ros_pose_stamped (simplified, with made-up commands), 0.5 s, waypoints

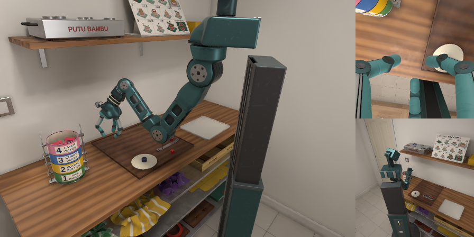R 506 -92 236, 7 0 -100, -80 -60 -6, 47, tips 0 -35 151, 26 15 150, -26 15 150. Base. Camera 51 786 760, 14 -90 -42, -99 -17 4
pose: {position: {x: 0.5057, y: -0.0916, z: 0.2362}, orientation: {x: -0.894, y: 0.446, z: -0.031, w: 0.015}}
gripper: {position: 0.0471}
thumb: {thumb_x: 0.0000, thumb_y: -0.0352, thumb_z: 0.1512}
index: {index_x: 0.0261, index_y: 0.0151, index_z: 0.1500}
middle: {middle_x: -0.0261, middle_y: 0.0151, middle_z: 0.1500}
base: {forward: 0.0000, left: 0.0000, turn_left: 0.000}

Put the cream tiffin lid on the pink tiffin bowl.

pose: {position: {x: 0.4658, y: -0.1237, z: 0.1941}, orientation: {x: -0.894, y: 0.447, z: -0.017, w: 0.027}}
gripper: {position: 0.0455}
thumb: {thumb_x: 0.0000, thumb_y: -0.0321, thumb_z: 0.1515}
index: {index_x: 0.0249, index_y: 0.0146, index_z: 0.1510}
middle: {middle_x: -0.0248, middle_y: 0.0146, middle_z: 0.1510}
